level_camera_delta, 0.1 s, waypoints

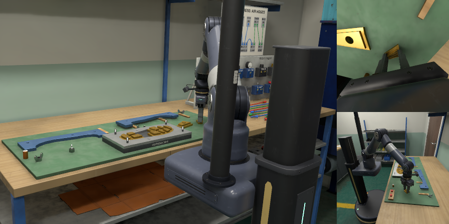R 173 423 1591, 1 100 0, 18 0 98, 30. Base. Camera 457, 1 24 97, 100 -4 0

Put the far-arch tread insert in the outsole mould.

R500498500500501500489 B500500500
